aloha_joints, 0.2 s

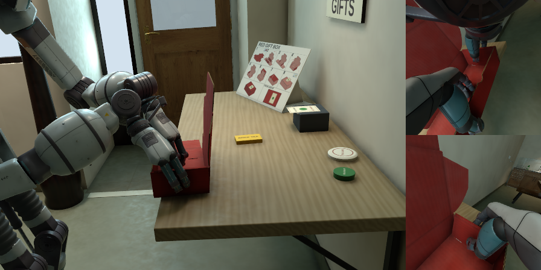R joints 17 13 -32 112 -27 -98 103, 584 -127 43, 36 12 -93, 35 -94 2, 13, tips 28 46 149, 31 82 153, 6 77 151. L joints 26 28 -41 114 26 -74 13, 522 30 27, -9 5 -99, -81 58 10, 73, tips 21 -10 153, 30 -110 154, 6 -97 154. Torso joints 553. Base. Camera 699 -1012 517, -4 93 -36, 100 2 -7
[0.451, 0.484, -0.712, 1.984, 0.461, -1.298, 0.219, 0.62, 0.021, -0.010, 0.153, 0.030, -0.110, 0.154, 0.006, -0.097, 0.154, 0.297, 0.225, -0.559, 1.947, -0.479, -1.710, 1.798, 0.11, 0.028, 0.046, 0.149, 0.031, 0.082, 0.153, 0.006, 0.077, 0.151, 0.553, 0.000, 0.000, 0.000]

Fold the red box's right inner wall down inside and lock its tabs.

[0.478, 0.465, -0.736, 1.938, 0.452, -1.359, 0.218, 0.68, 0.021, -0.009, 0.153, 0.029, -0.113, 0.155, 0.006, -0.107, 0.155, 0.302, 0.231, -0.552, 1.946, -0.468, -1.707, 1.787, 0.00, 0.024, 0.064, 0.143, 0.030, 0.057, 0.146, 0.006, 0.071, 0.150, 0.550, 0.000, 0.000, 0.000]
